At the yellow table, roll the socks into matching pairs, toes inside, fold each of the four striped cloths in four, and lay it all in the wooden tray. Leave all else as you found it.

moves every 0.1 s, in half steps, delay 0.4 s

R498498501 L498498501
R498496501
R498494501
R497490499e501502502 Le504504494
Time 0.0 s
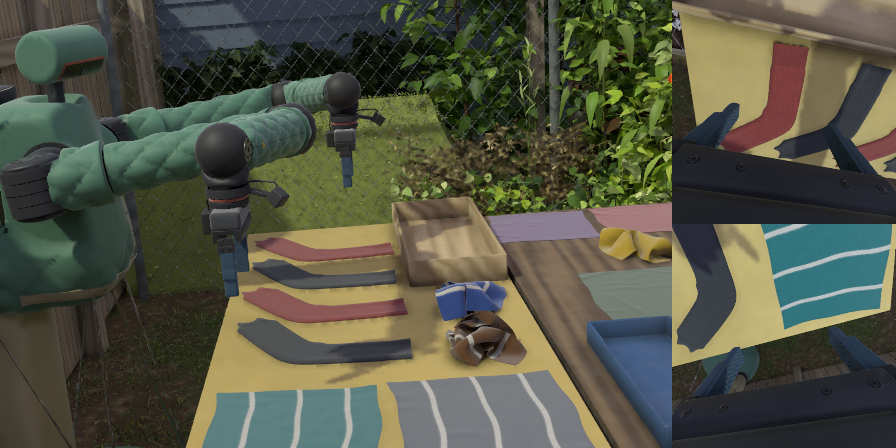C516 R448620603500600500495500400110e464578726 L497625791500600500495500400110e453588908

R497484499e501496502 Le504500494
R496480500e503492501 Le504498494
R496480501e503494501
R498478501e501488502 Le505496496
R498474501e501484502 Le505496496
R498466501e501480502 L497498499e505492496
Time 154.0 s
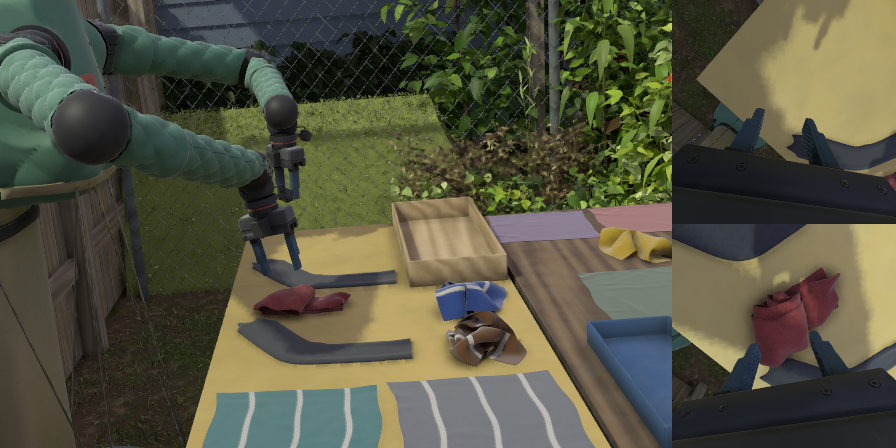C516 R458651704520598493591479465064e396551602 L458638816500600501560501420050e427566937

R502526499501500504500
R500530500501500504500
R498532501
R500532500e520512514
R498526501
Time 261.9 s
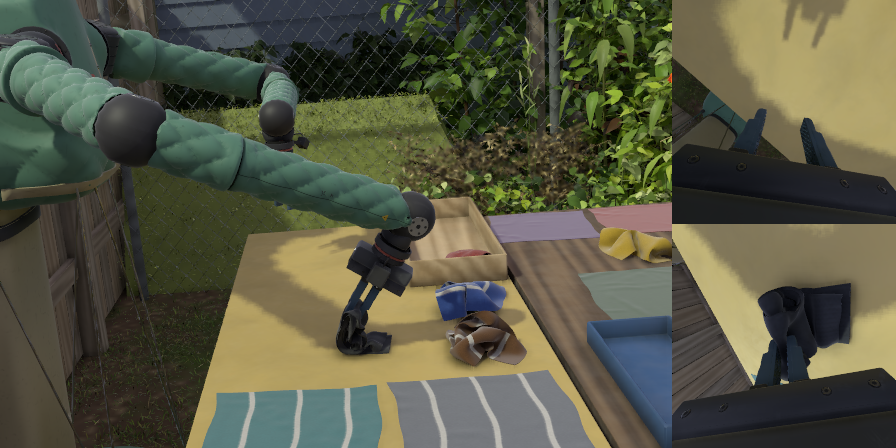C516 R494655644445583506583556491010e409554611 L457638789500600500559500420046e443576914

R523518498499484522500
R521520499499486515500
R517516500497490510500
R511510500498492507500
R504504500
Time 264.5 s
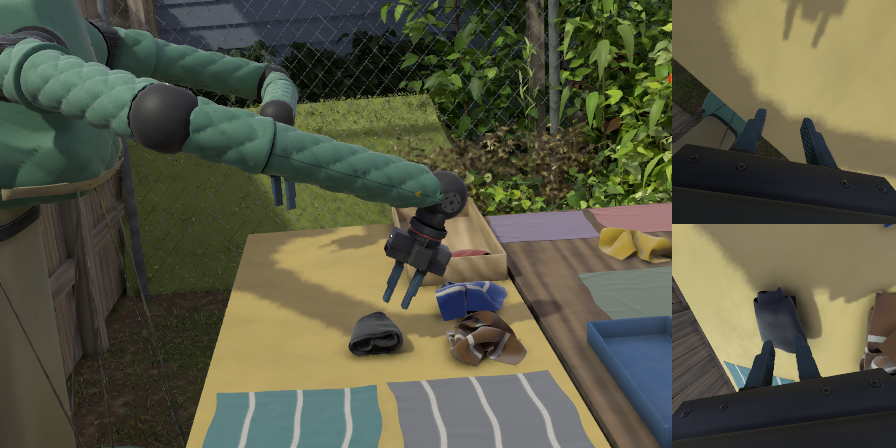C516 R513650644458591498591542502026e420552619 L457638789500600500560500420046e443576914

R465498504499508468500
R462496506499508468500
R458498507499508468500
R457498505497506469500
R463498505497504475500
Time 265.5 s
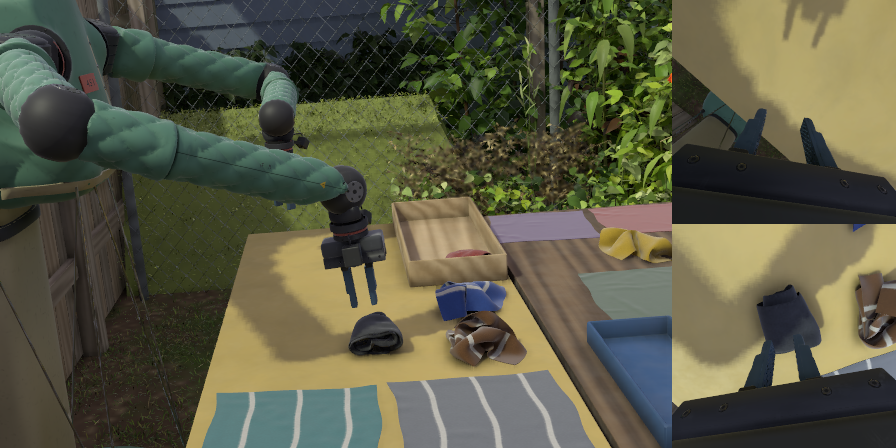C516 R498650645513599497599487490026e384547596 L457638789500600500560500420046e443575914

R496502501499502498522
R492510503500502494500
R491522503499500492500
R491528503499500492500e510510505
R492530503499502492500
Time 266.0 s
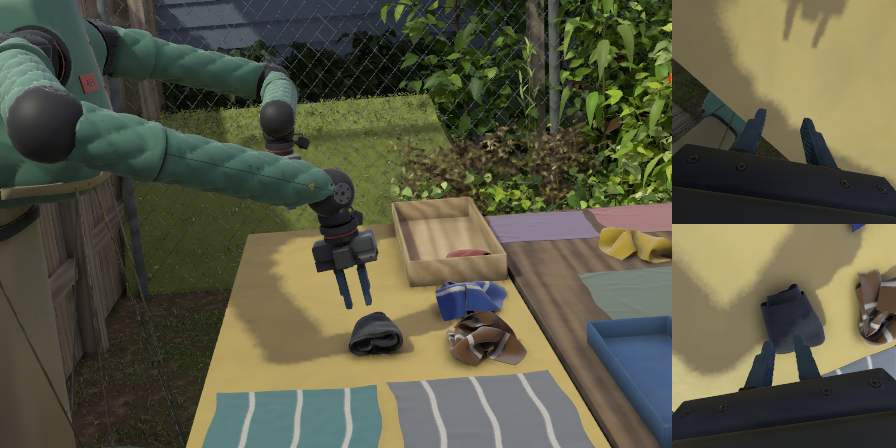C516 R497650645517599498598483489026e381547595 L457638789500600500560500420046e443576914

R494528502499502492500
R497530503497502492500
R497530503498502494500
R501528502499500496500
R502528499
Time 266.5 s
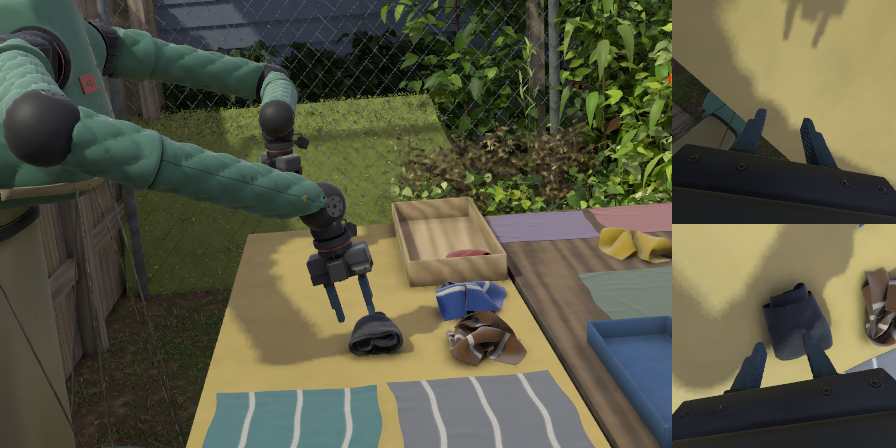C516 R495657645523597497596477487048e380549594 L457638789500600500559500420046e443576914

R503522501
R501514502
hold
R498502501
R498500501
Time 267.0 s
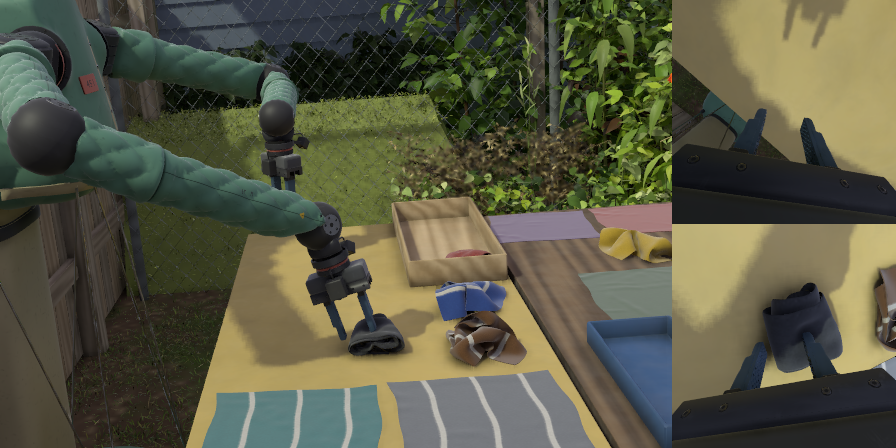C516 R496665645527596496595473487048e381552595 L457638789500600500559500420046e443576914

R498500501500500500500
hold
hold
R498500501
hold
hold
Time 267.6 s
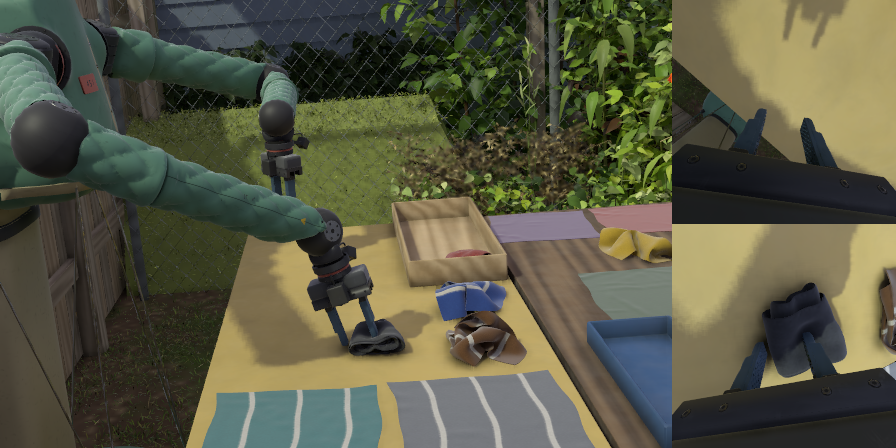C516 R496667645528596496595472487048e382553595 L457638789500600500559500420046e443576914

R498502501
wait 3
R498500501500500500460
R500500500499500492460
R503502501497500482460
R500502500498502484460
R496502501
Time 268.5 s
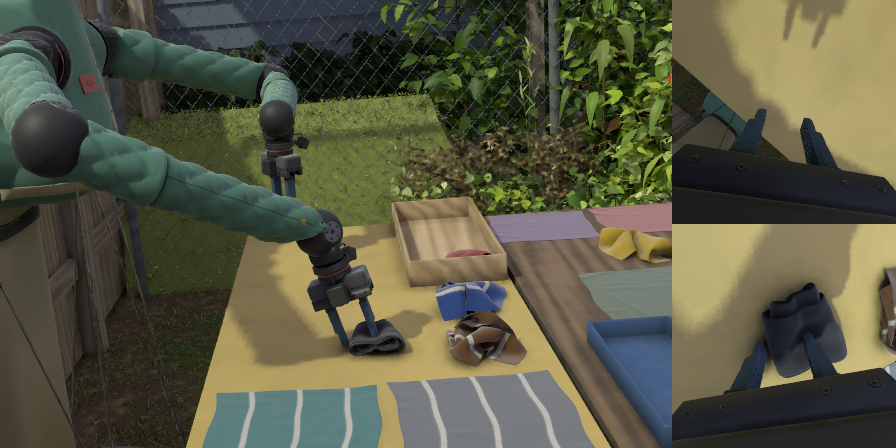C516 R496667645528596496595472487048e382554595 L457638789500600500559500420046e443576914

R496502501
hold
hold
hold
hold
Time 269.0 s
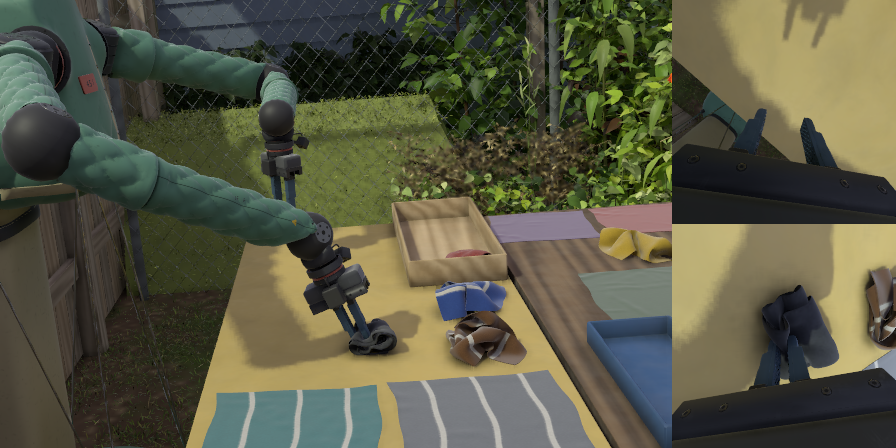C516 R497667645538593495592462487011e379554594 L457638789500600500560500420046e443576914

R494502502
hold
hold
hold
hold
hold
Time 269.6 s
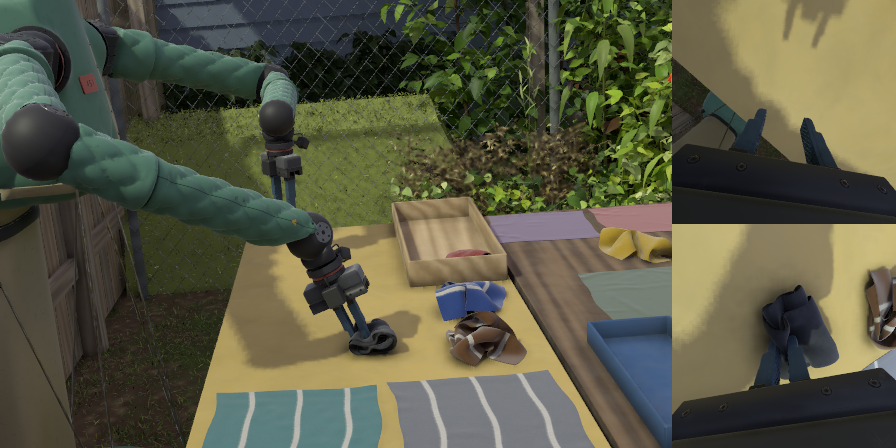C516 R497667645538593495592462487011e379554594 L457638789500600500559500420046e443576914

R499480503498502501500
R502458506497504499500
R507436512498506494500
R512420521497508492500
R516416530497516492500
R519422544498524494500e536488512
R523426557498528494500
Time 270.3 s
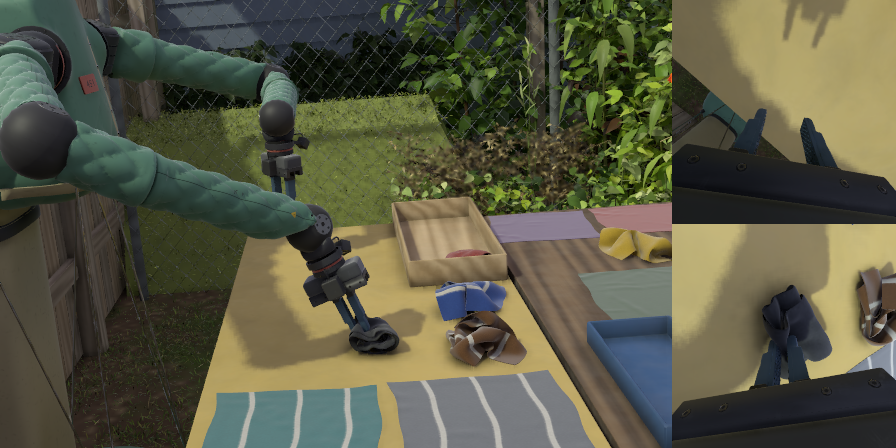C516 R497662646538592493591461485010e378553594 L457638789500600500559500420046e443576914

R527430567498528494500
R528440577498528494500
R528452577496528495500
R529468579496528495500e589506546
R529480579499530496500
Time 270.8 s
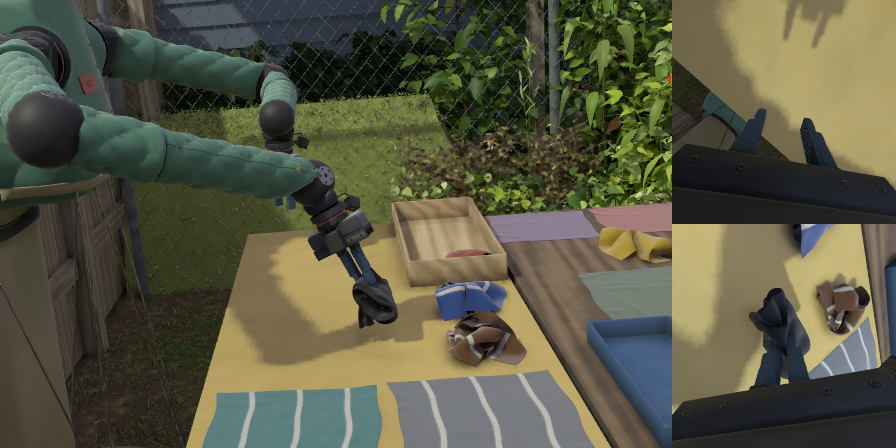C516 R502642656542590485585456470010e381549595 L457638789500600500560500420046e443576914

R531488578499530498500
R531492578497528499500
R534492581497528499500
R534492581499530498500e595520578
R535494583499530498500e592516581
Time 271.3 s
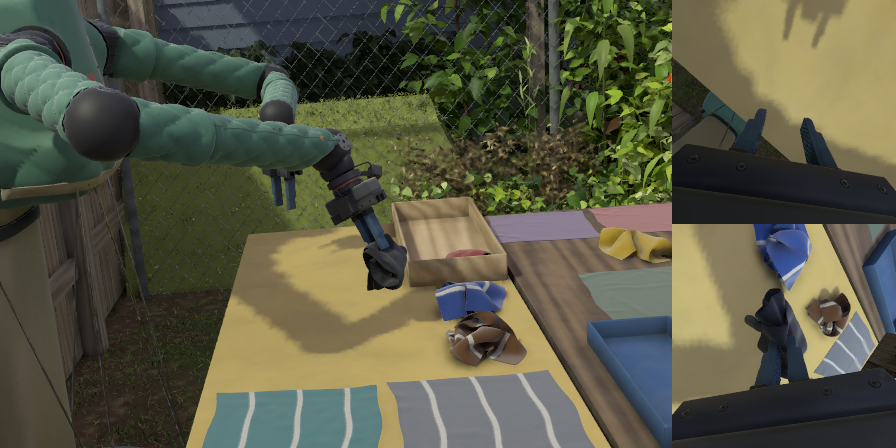C516 R510634676539588472572452450010e400550604 L457638789500600500559500420046e443576914

R536494585499528498500e590520588
R536494587500528500500e585522590
R536494587500528500500e583522597
R536494587499530498500
R534496586497530499500
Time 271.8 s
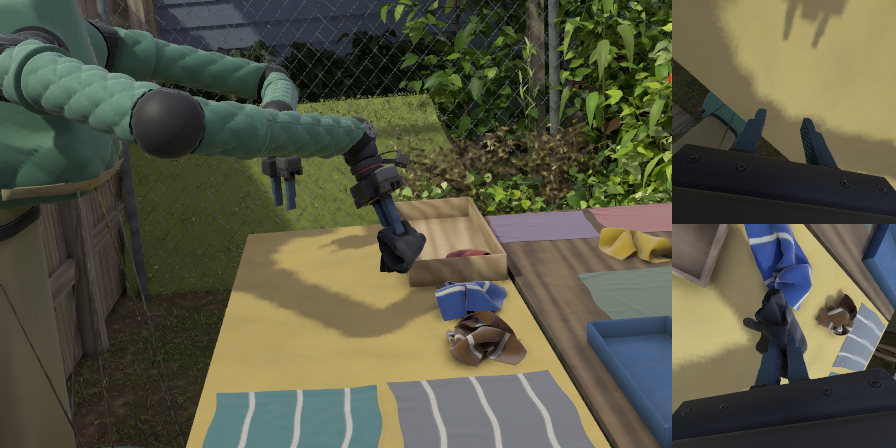C516 R520633697531587462557451434010e421554621 L457638789500600500559500420046e443576914

R530500581497528499500
R528500581499526498500e558522600
R528506581499528498500e556520605
R527512578499526498500
R527520578500526500500
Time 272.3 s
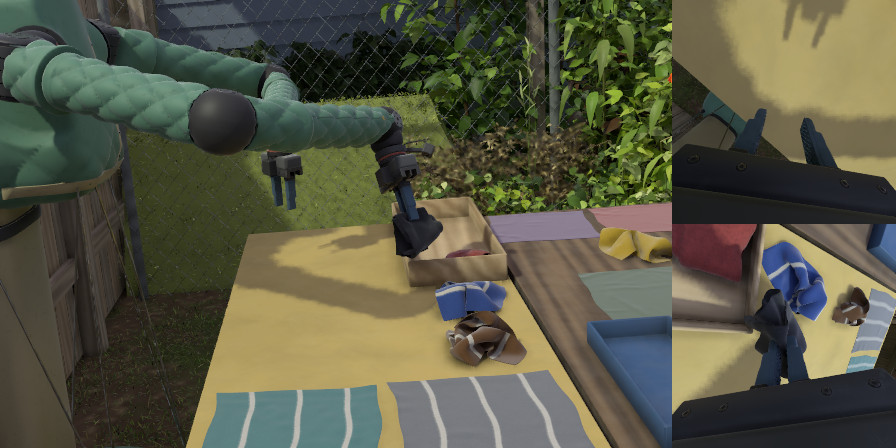C516 R529633719520587454538450422010e440559644 L457638789500600500559500420046e443576914

R525526578502526499500
R523532579501528497500
R521532575499526498500
R516526560499520498500e522524599
R512518543499514498500
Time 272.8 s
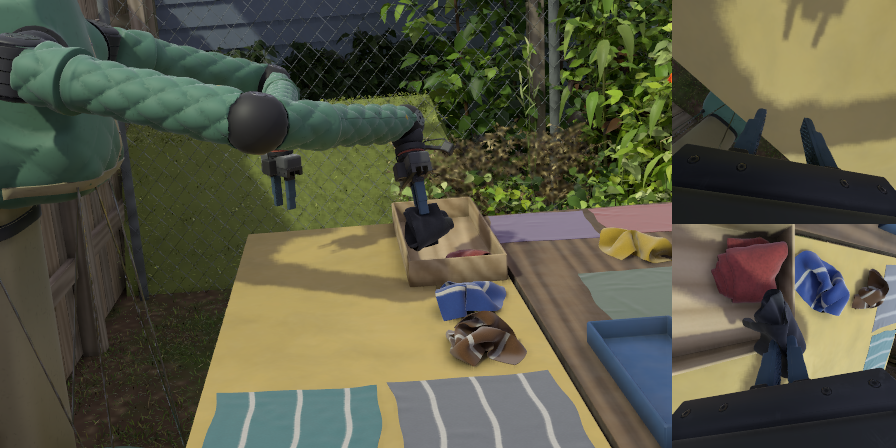C516 R537636741508586450518450415009e453564668 L457638789500600500559500420046e443576914

R504506518501508497500
hold
hold
hold
hold
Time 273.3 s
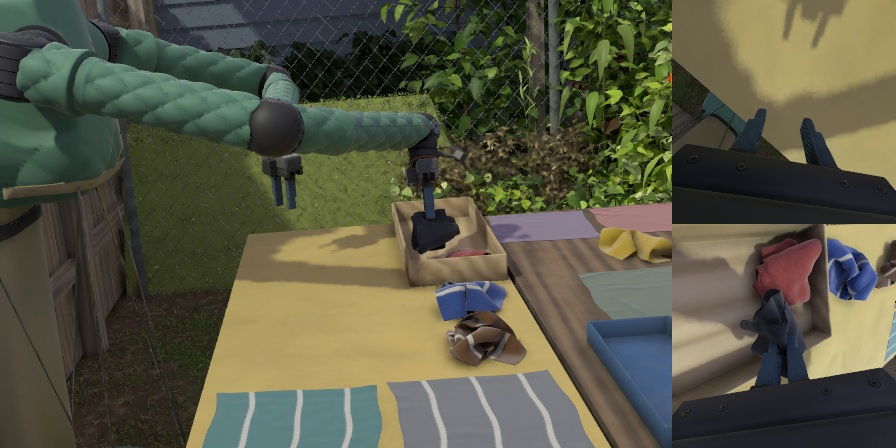C516 R542644757500586449501449414009e458571691 L457638789500600500559500420046e444576914

hold
R499498498
R499498496
hold
hold
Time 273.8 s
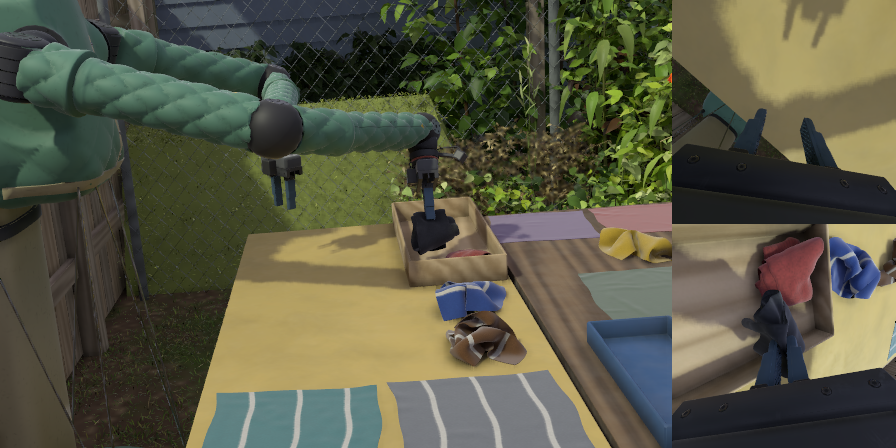C516 R542644757500586450501450414009e458571692 L457638789500600500559500420046e444576914

hold
hold
hold
hold
hold
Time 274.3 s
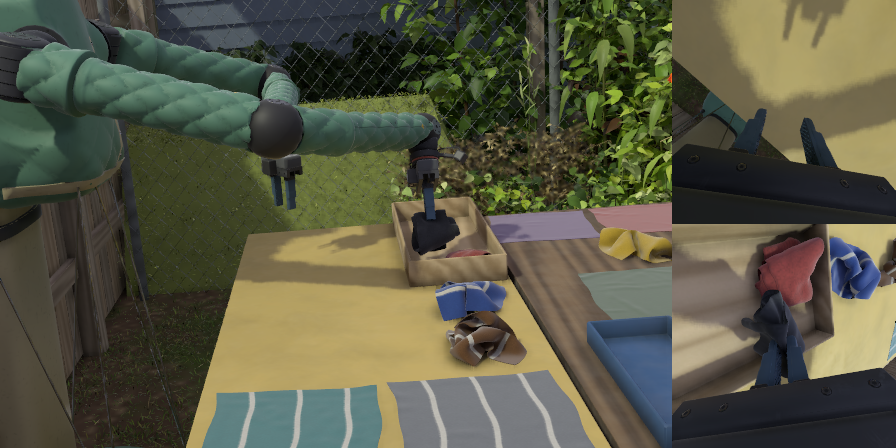C516 R542644757500586450501450414009e458571692 L457638789500600500559500420046e444576914

hold
hold
hold
hold
hold
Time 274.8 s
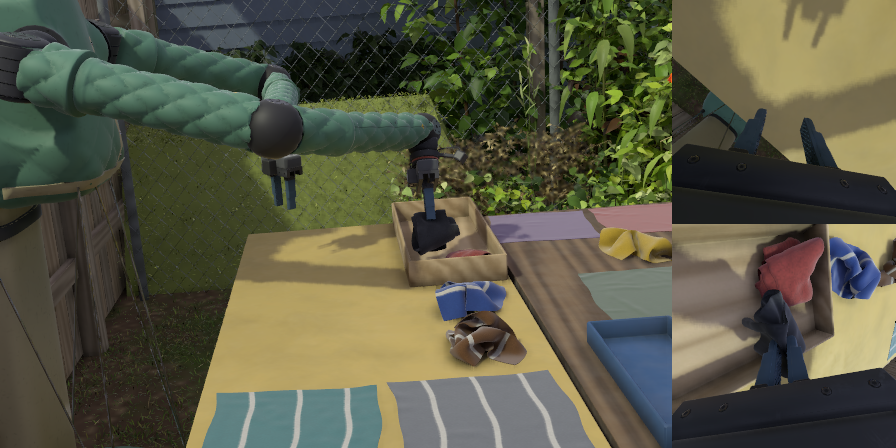C516 R542644757500586450501450414009e458571692 L457638789500600500559500420046e444576914

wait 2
R496502484498500501500
R495510474496502500500
R496518478
R498522494
R499524520
R499526539
R498526546504500499500
R498526541508500499500
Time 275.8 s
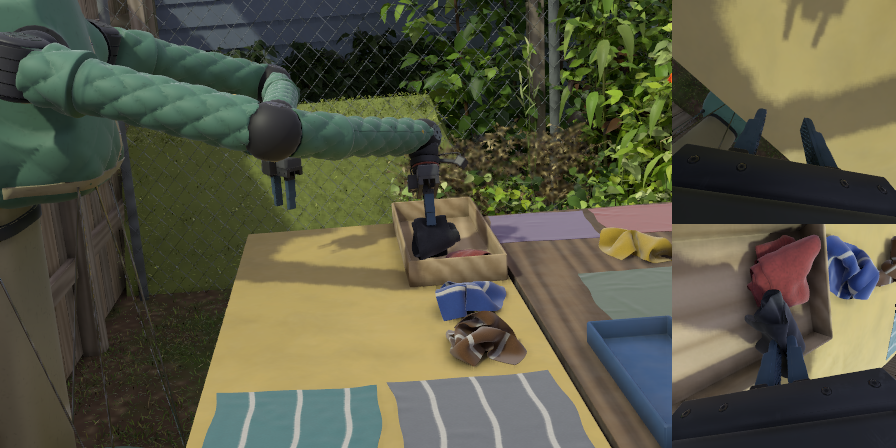C516 R542647753499585448500448415009e457573690 L457638789500600500559500420046e444576914

R499530537510500498500e499520543
R498532535513500500500e501518544
R498532530516500498500e498528535
R498532529519500499500e493532526
R498528522516500498500
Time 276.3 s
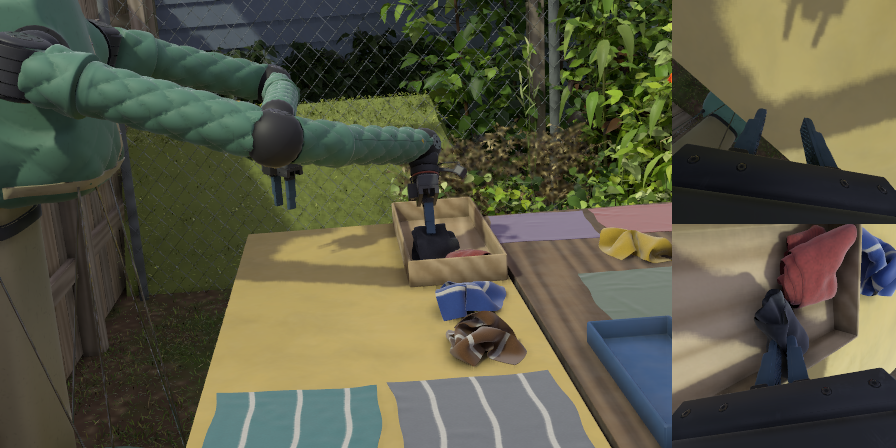C516 R542655763499587451500451413009e458577698 L457638789500600500559500420046e444576914

R497518516512500498500
R497508510506500500500
R497502503
hold
hold
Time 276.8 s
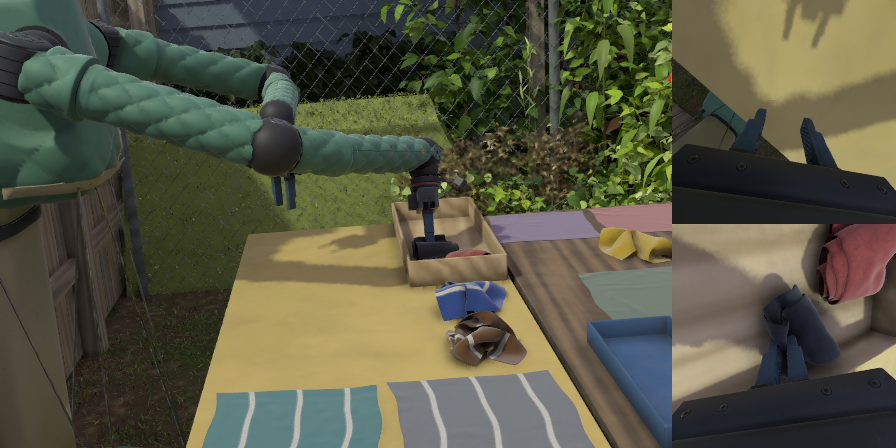C516 R542664771500593462500462407009e456582702 L457638789500600500559500420046e444576913

hold
R497500497
R497498491
R497498486
R497496482
R497496482
hold
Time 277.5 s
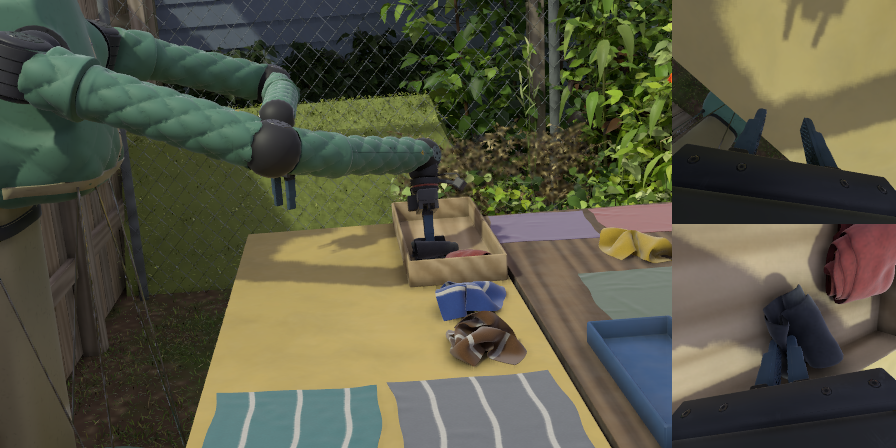C516 R542664772500593463500463407009e456583702 L457638789500600500559500420046e444576914

R497498492
hold
hold
R497496492504500500535
R497494491506500500500
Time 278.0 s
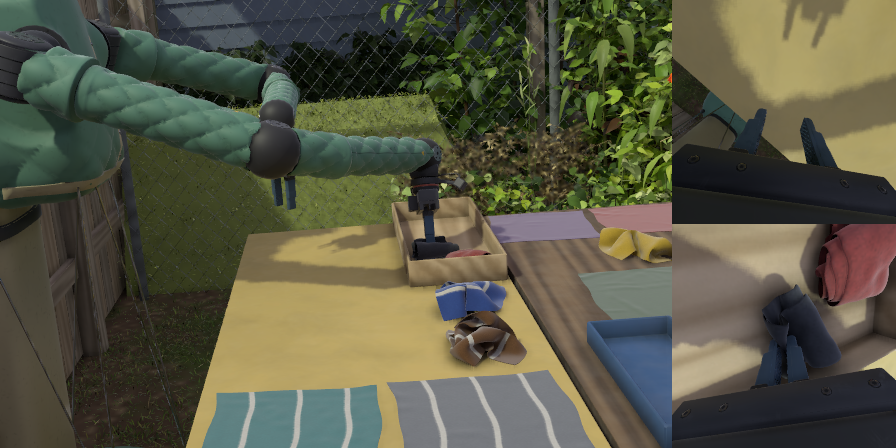C516 R542664769500593464500464407009e456583699 L457638789500600500560500420046e444576914

R498494490506500500500
hold
R497496499
hold
hold
hold
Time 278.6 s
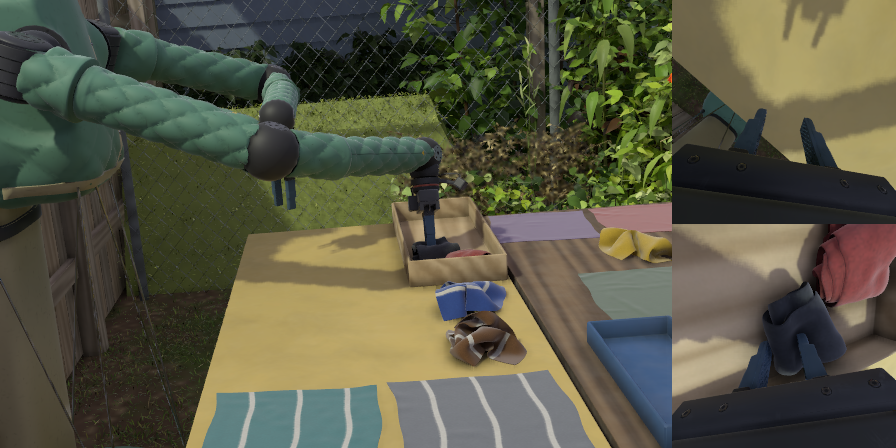C516 R542663768500595467501467405043e455583697 L457638789500600500559500420046e444576913

hold
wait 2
R498476507504500499500
R498452518508500499500
R498430518513500500500e509476501 L497496499500502500500
R495424510515498501500 L499496498500506500500
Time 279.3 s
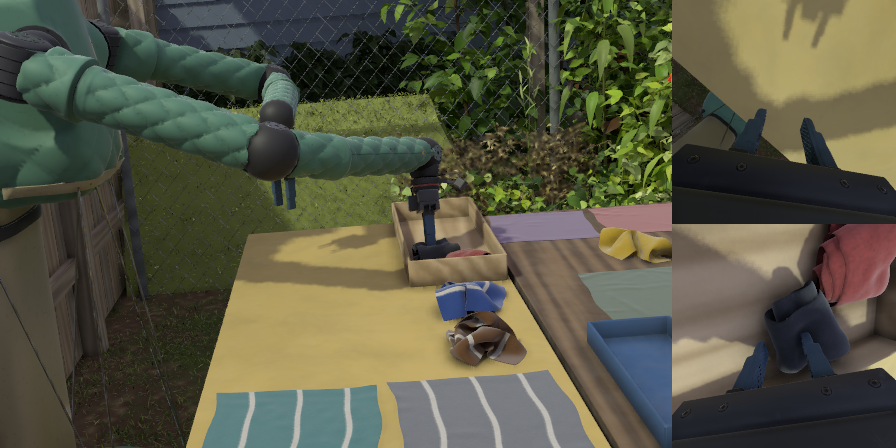C516 R542663768500595467501467405044e455583696 L457638789500600500559500420046e444576914

R490418497515490501500 L502494495502518499500
R481424488516484503500 L506492493502530499500
R476432475516482503500 L510488492500534500500
R469440469513480501500 L512486493500536500500
R469456467511480502500e486492450 L512488493500534500500
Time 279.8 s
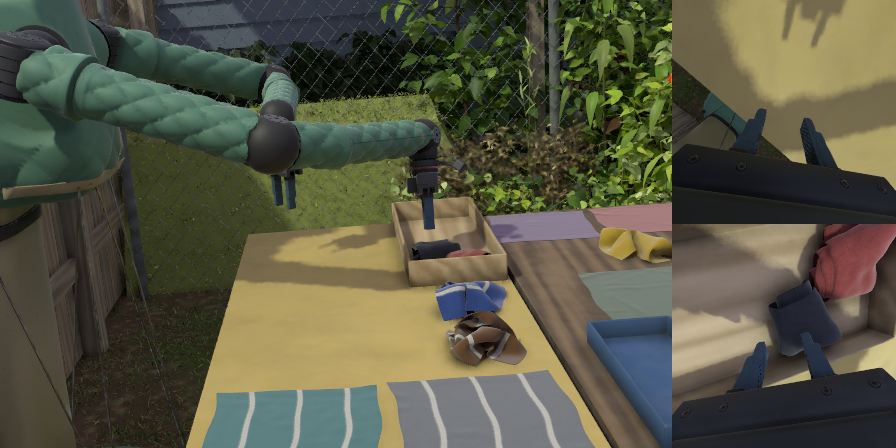C516 R542651771500597475501475403044e456579692 L457638789500600500558500419046e444575914

R469470467510480503500e485492454 L514490491500536500500e513482489
R470482464507478502500 L514490491500534500500
R471486462505478502500 L515488490500534500500
R471490457503478503500 L514490491500534500500
R471488455503476503500 L515490488500536500500
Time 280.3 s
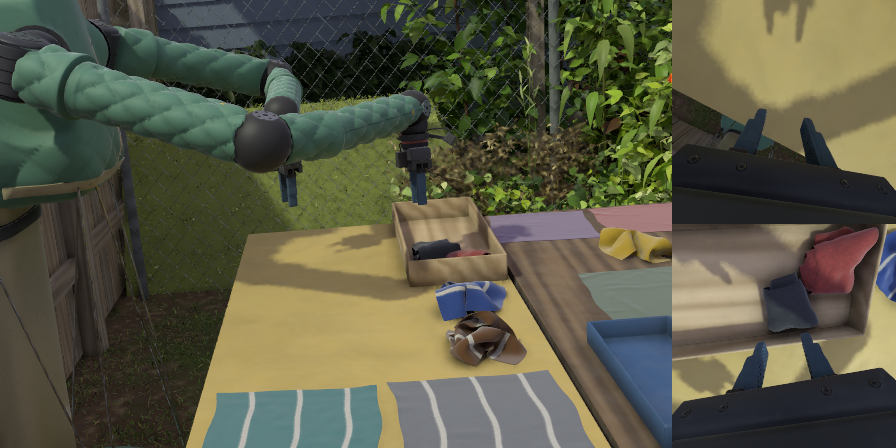C516 R537636766502599486516486402044e453574676 L460636788500600500535500406046e446572912

R469488452503476503500 L515490488500536500500
R469488450503476503500 L515490488500536500500
R469492450503478503500 L515492490500534500500
R468492448503478501500e475494456 L517492487500534500500e515486482
R467492446503476501500e475492456 L517492487500534500500
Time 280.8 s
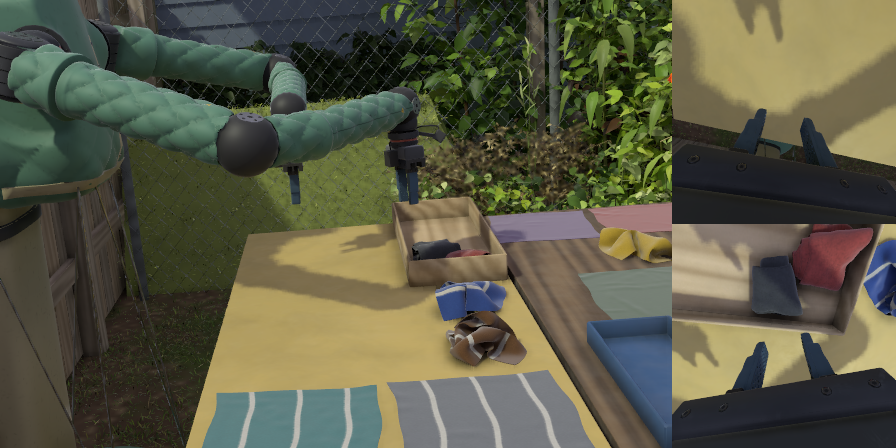C516 R529632755502600492538492408044e447573661 L465634786500600500500500400046e449568910

R467490446503476503500e474494458 L519490487500536500500
R467494446503476503500e473498461 L517492487500536500500
R468494448503476503500 L519492487499534498500
R466494449503478503500 L517494487499534498500
R467494450503478501500 L517492487500534500500
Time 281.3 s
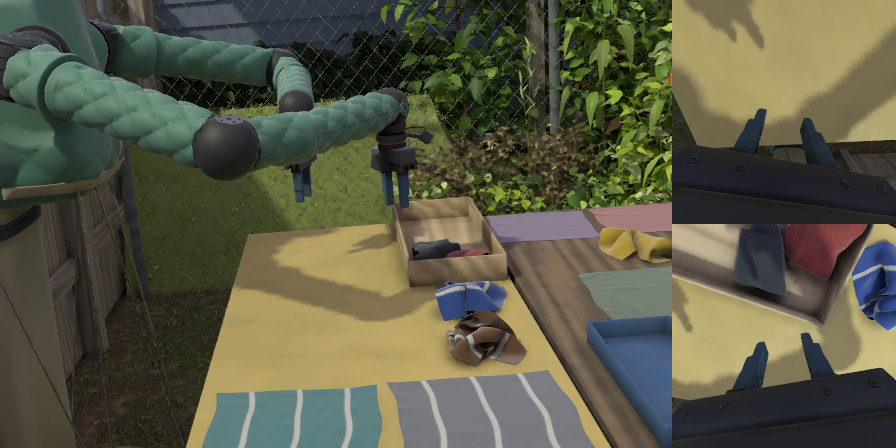C516 R522630742502600496556495418044e439571647 L470632783500600500469500405046e452564907

R467496450503476501500 L516494486500536500500
R467496452503476501500 L516494486500534500500
R466496455503476501500 L516496486500534500500
R464496456501476502500 L518494485500534500500
R464498456500476500500 L517494483500536500500e514488475
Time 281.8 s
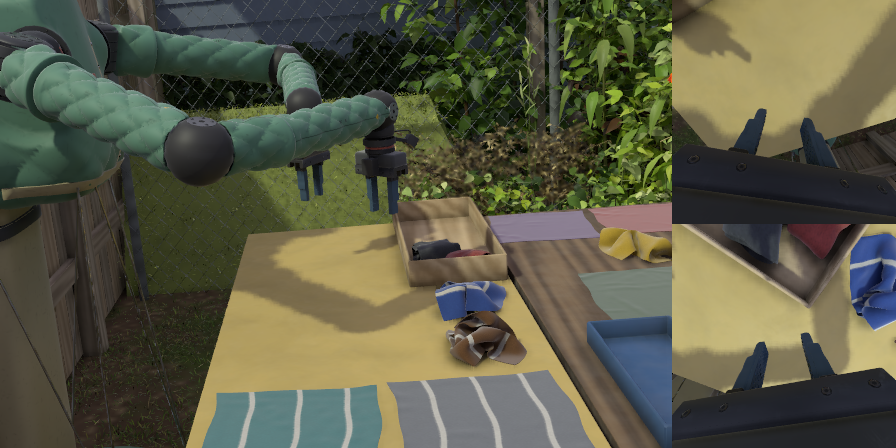C516 R513629728500600499573499431044e429569633 L475631779500600500440500420046e454561903

R464498456500476500500 L517494483500536500500
R464498454500474500500e470488471 L519494482499534498500
R464496456498474501500 L516496481499534498500
R464494456498474501500 L518496479500536500500
R465496457500476500500 L518496479500534500500
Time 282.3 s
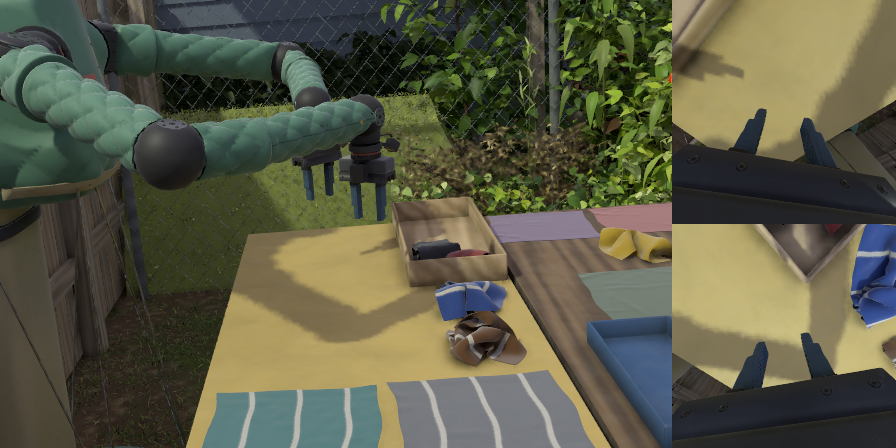C516 R505629715500600500586500449044e419567622 L480630775499600500418500443046e457559898

R464498456500476500500 L518496479500534500500
R462496454500476500500 L518496479500534500500
R460496455500474500500 L517496477500536500500
R463496458500476500500 L517496477500532500500
R471498468500482500500 L512496481498526501500e510496471
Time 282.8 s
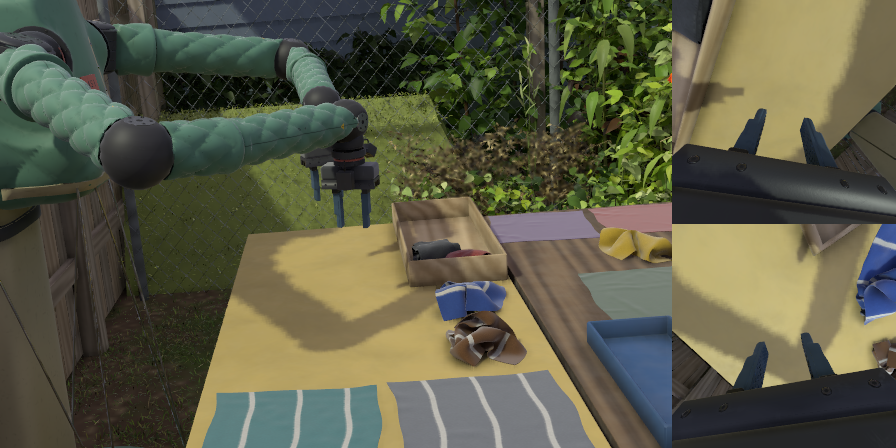C516 R496629702500600500596500471044e408564612 L485629769500600501404500472046e460557891

R479496478500486500500 L509498490497518499500
R488496492 L503498497499510498500
L500498500
hold
hold
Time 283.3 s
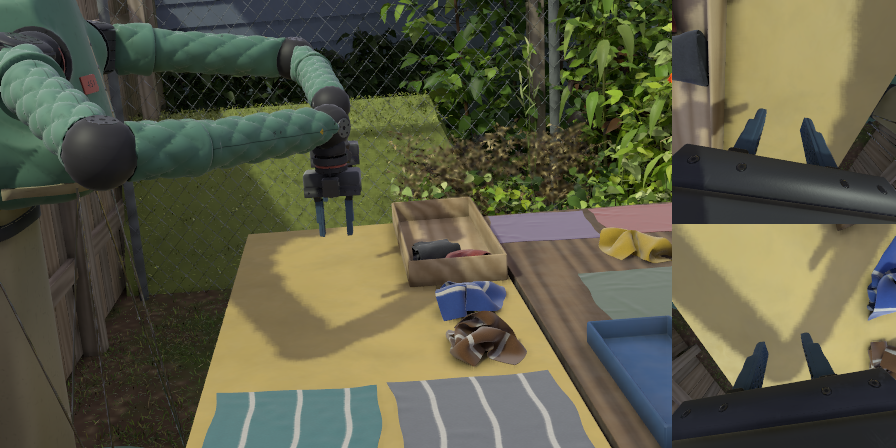C516 R488629691500600500600500490044e396561604 L490629763499600501400499499046e463556885

hold
R496496501
hold
R495496504 L498496501
hold
hold
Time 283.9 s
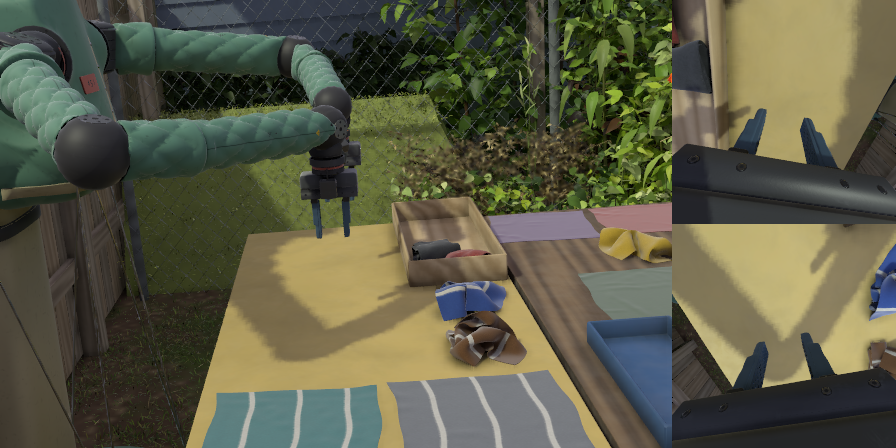C516 R486629689500600500600500495044e395560603 L491629762500600501400500506046e463555884

R499496503
hold
E492499
E468497
E435495
E404492
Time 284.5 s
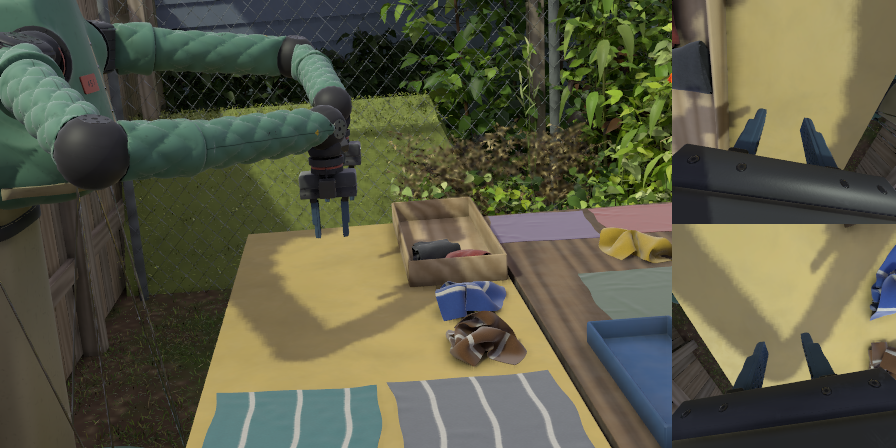C516 R486629689500600500600500495044e394560603 L491629762500600500400500506046e464555884

E386490
E387490
E406492
E440495
hold
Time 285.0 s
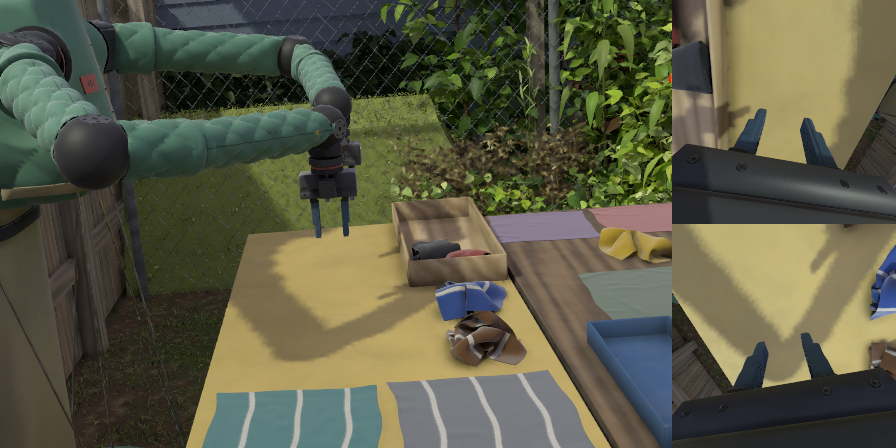C516 R486629689500600500600500495044e395560603 L491629762500600500400500505046e464555884

hold
hold
hold
hold
hold
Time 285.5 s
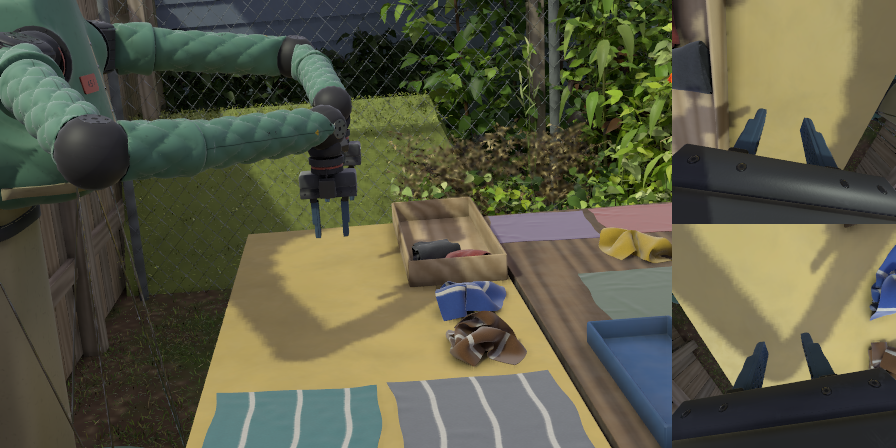C516 R486629689500600500600500495044e395560603 L491629762500600500400500506046e464555884

E502500
E518503
E547507
E582512
E610516
E620518
E613517
E588513
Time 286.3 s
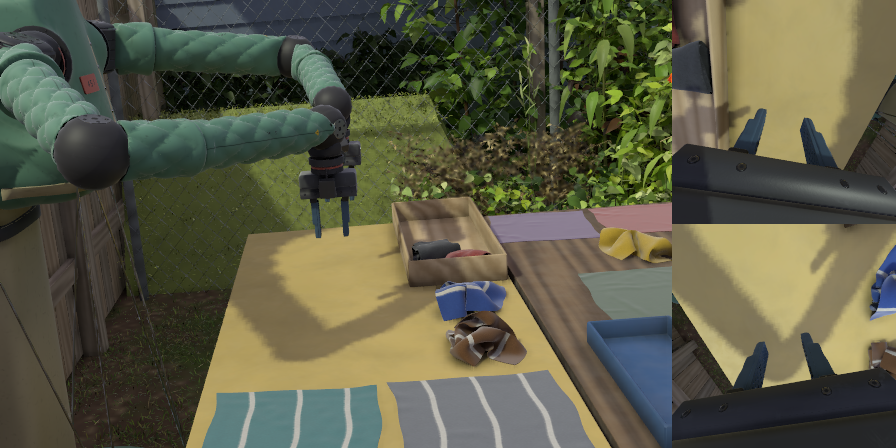C516 R486629689500600500600500495044e395560603 L491629762500600500400500505046e464555884

E553507
hold
hold
hold
hold
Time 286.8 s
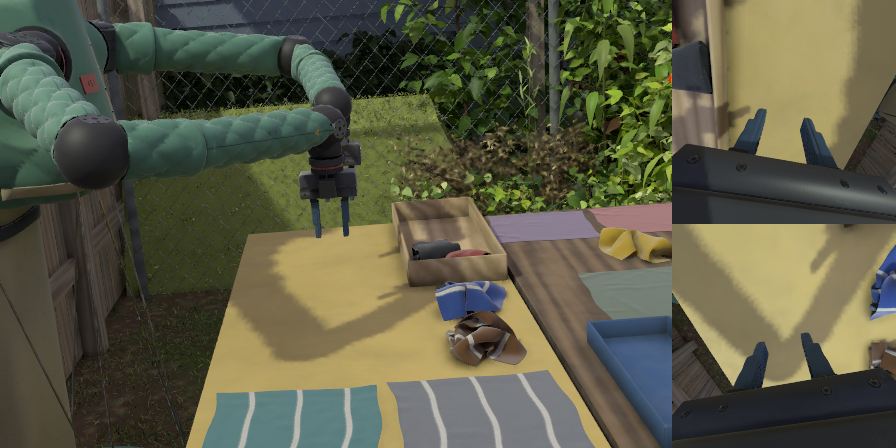C516 R486629689500600500600500495044e395560603 L491629762500600500400500505046e464555884

hold
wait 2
B501497500
B502491500
B503486500
B504481500
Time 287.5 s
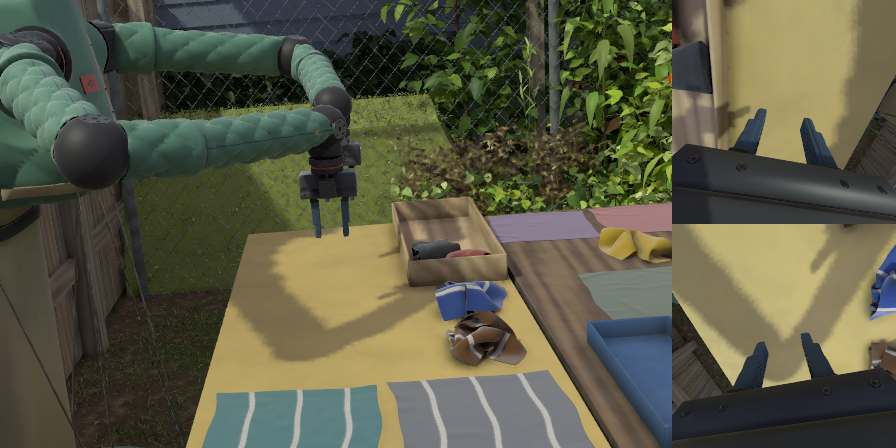C516 R486629689500600500600500495044e395560603 L491629762500600500400500505046e464555884

B506476500
B507470500
B508465500
B509462500
B510458500
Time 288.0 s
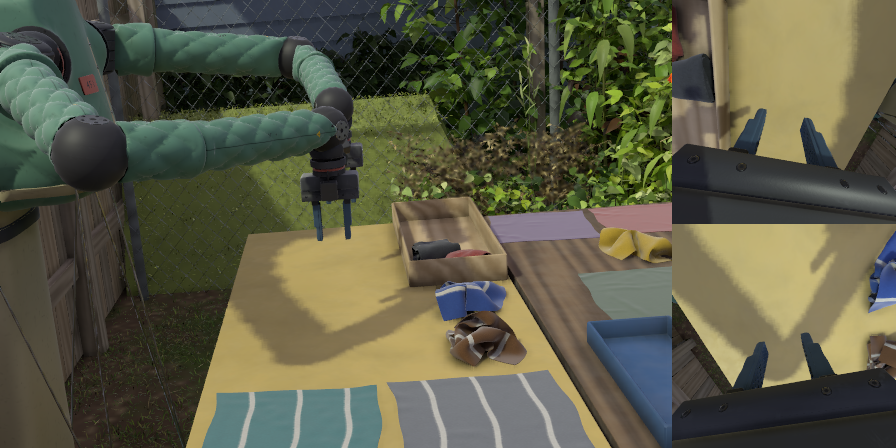C516 R487629684500600500600500495044e395560597 L492629756500600500400500506046e465555878

B511454500
B511451500
B512449499
B513446499
B513444500
